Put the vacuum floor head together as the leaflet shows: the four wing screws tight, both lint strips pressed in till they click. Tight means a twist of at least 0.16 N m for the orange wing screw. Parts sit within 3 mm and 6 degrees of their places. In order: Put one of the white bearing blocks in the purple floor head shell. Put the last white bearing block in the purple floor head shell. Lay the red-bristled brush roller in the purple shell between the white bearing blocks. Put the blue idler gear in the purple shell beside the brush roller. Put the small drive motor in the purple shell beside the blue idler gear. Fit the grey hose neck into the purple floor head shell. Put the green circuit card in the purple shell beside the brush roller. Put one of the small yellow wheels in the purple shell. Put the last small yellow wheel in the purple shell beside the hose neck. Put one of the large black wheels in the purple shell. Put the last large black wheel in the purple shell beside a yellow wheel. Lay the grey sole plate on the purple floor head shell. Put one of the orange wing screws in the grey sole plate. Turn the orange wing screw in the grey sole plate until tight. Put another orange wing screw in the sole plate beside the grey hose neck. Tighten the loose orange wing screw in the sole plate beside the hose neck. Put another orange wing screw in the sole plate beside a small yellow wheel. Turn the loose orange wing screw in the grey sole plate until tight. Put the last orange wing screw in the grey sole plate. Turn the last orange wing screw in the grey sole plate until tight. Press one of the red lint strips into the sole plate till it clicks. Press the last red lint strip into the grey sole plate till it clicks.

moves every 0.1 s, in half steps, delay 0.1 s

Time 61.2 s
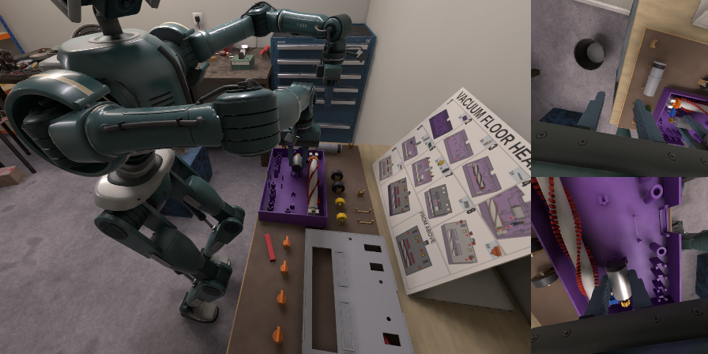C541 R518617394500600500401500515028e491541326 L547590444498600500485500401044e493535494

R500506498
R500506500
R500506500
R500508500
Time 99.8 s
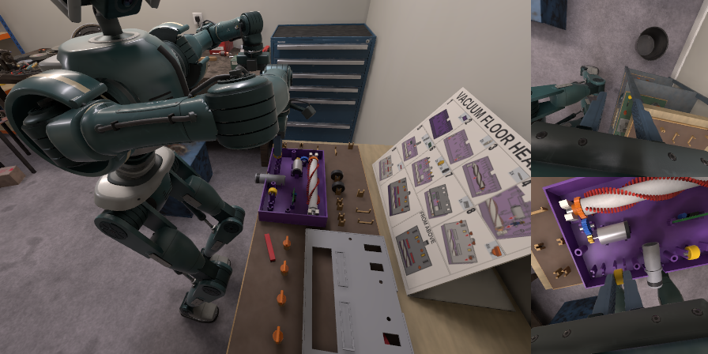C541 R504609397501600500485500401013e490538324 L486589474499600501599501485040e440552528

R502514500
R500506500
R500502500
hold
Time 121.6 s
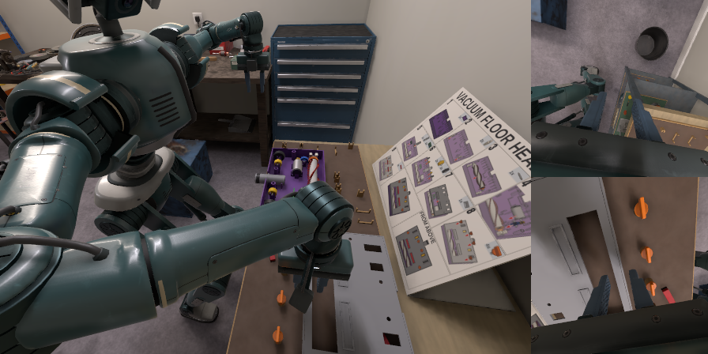C541 R514618301500600500401500515030e448544268 L486589474499600501599501485040e440552528

R500520500500500500470
hold
R500504500
hold
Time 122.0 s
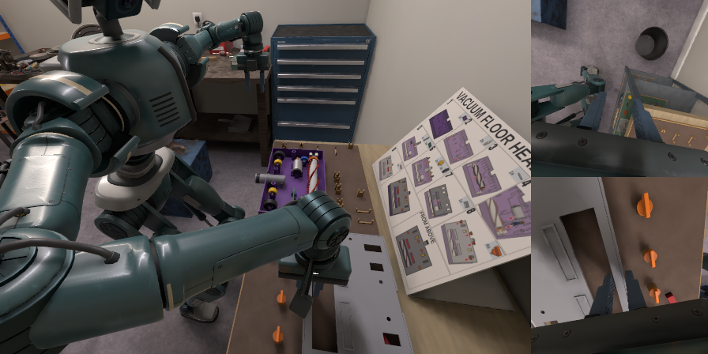C541 R514620301500600500401500515015e449545269 L486589474499600501599501485040e440552528

hold
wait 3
R500488500
R500472500
R500452500
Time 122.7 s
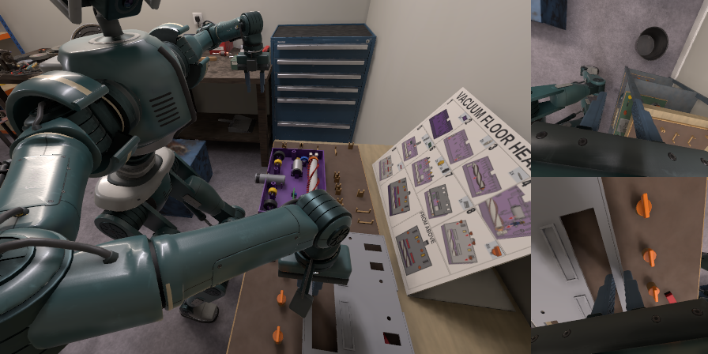C541 R514618301500600500401500515015e449544268 L486589474499600501599501485040e440552528

R499444504500502500500
R498456518500512500500
R494474538498524500500
R491488561498538500500
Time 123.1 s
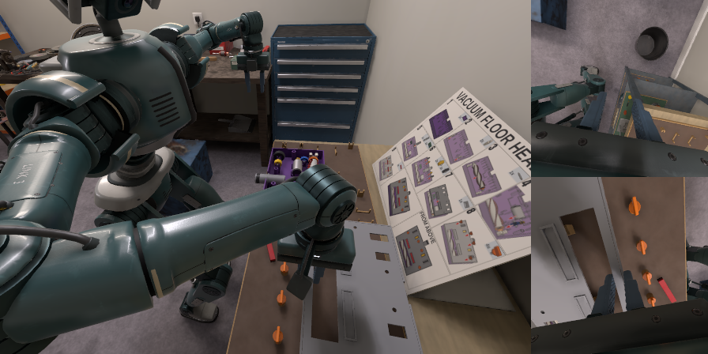C541 R514610303500600500402500521015e448542268 L486589474499600501599501485040e440552528

R493490578500548500500
R497492591500556500500e545484528
R499492600500564500500e552478536
R503492599500566500500
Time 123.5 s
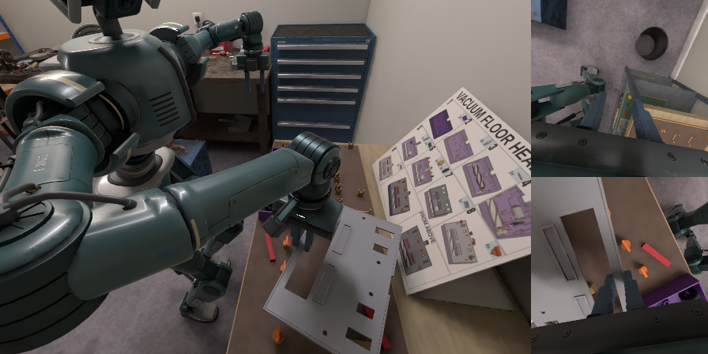C541 R512608323499600499420500560015e458538274 L486589474499600501599501485040e440552528

R508492596500568500500
R515494593500568500500
R520496588498568500500
R522496580498568500500
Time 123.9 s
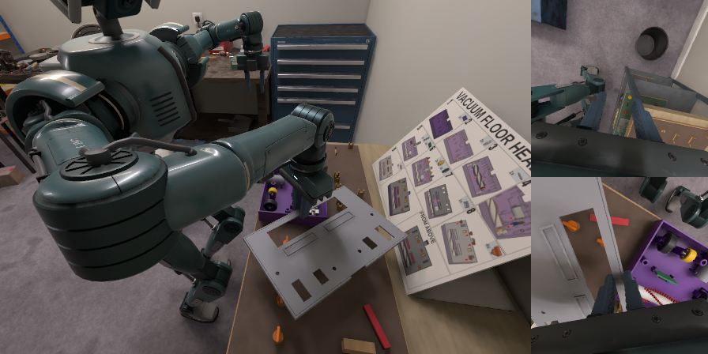C541 R514606340498600499453500588015e467537282 L486589474499600501599501485040e440552528

R525496575498568500500
R528496567498568500500
R531496564498568500500e539488564
R533498556498566500500
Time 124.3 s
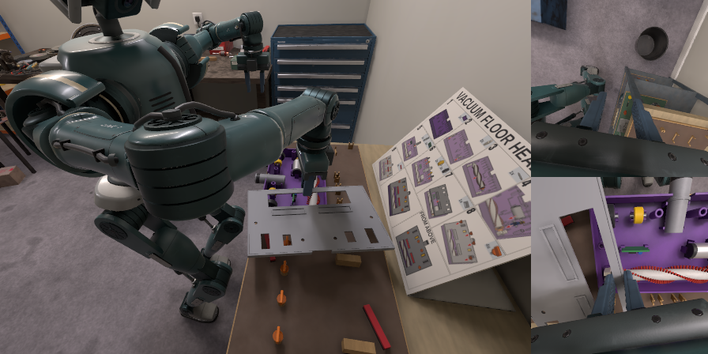C541 R521606358497600499508502600015e479535298 L486589474499600501599501485040e440552528

R534498550496566499500
R533500544496568499500
R530500539496568499500
R530502533496566499500
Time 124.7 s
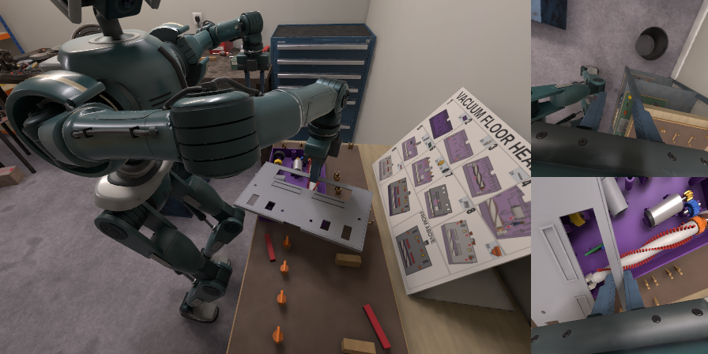C541 R527606366497600498549503587015e484534307 L486589474499600501599501485040e440552528

R529502527496566499500
R526504522496566499500
R522504519496568499500
R519504518498566500500
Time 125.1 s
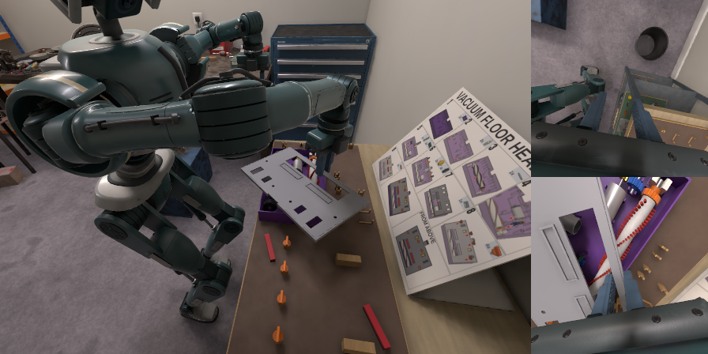C541 R533607372497600497585504553015e487535316 L486589474499600501599501485040e440552528

R515504516496566501500
R510506512496562501500
R504506509496556501500
R500506508498544500500
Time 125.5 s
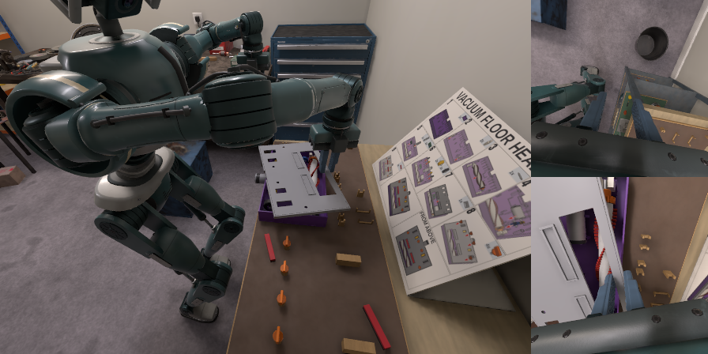C541 R536608375495600496600505504015e489535323 L486589474499600501599501485040e440552528

R499506506498532500500
R499508504498520502500
R500510502500512502500
R500514500
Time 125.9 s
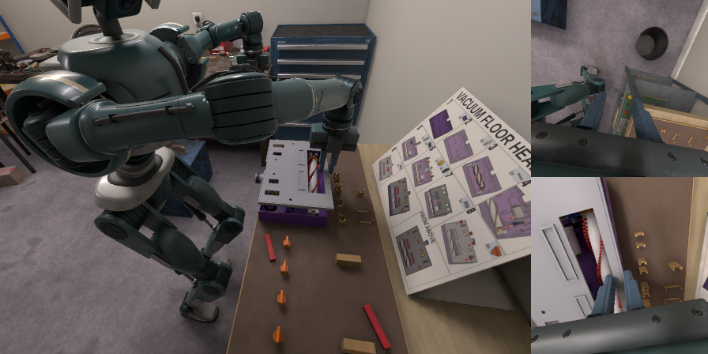C541 R536610376495600496599505486015e489536324 L486589474499600501599501485040e440552528

R500514500500502500500
R500510500
hold
hold
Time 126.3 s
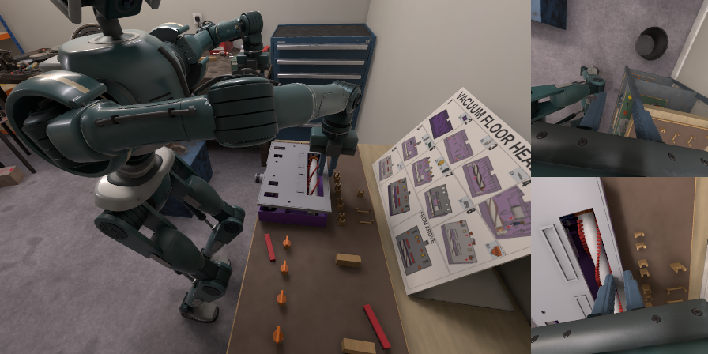C541 R536612376495600496599504485015e490537324 L486589474499600501599501485040e440552528

hold
R500502500
R500506498502502502500
R500508498501502504500
R500508498
R500506500
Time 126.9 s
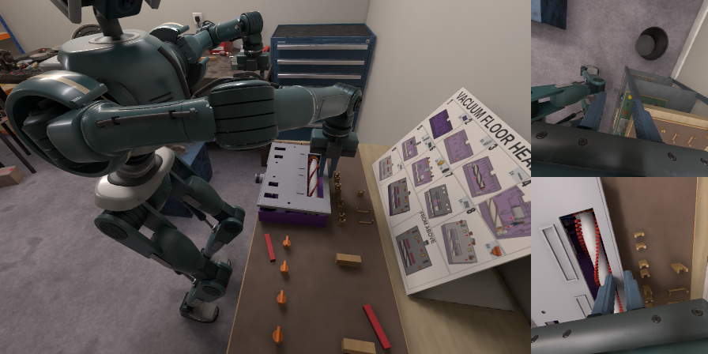C541 R536614376493600497599506484015e490538325 L486589474499600501599501485040e440552528

R500504498
R499502496
R498502498502500500500
R500504498504500499500
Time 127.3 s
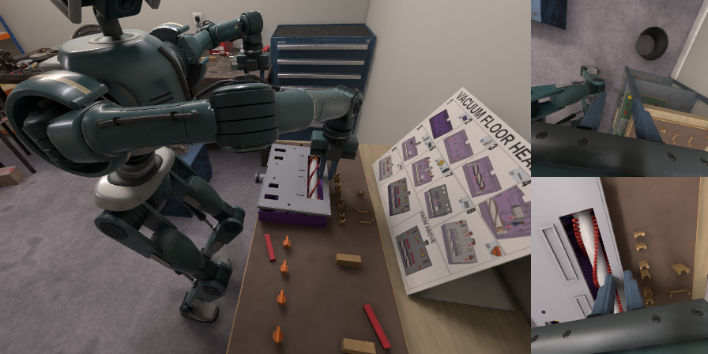C541 R536615375494600497599506484015e490539324 L486589474499600501599501485040e440552528

R500504498504500499500
R498504500504500501500
hold
R496500499
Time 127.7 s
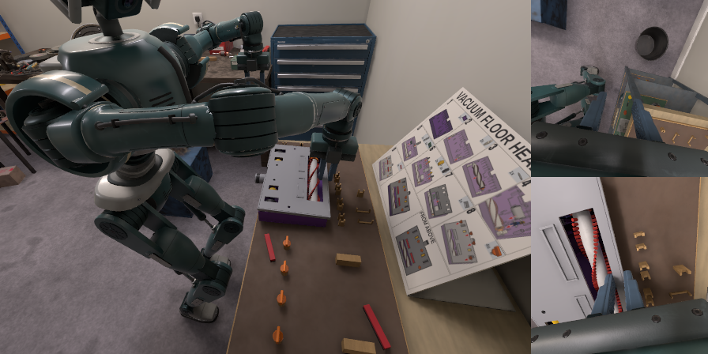C541 R536616375494600500599506484015e490539323 L486589474499600501599501485040e440552528

R496500499500500498500
R498500500499500496500
R500500500499500496500
R500500500499500496500
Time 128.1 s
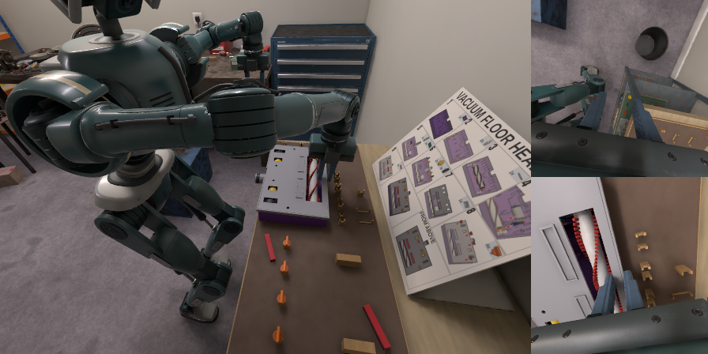C541 R536616376496600500599504484015e489539322 L486589474499600501599501485040e440552528

R500500500
R500500500498500498500
hold
hold
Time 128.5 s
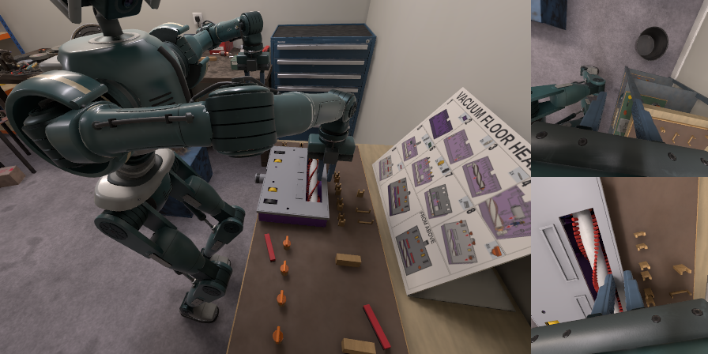C541 R536616376499600499599501484015e489538321 L486589474499600501599501485040e440552528

R502500498500500500514
R502502498500500500506
hold
R500500500
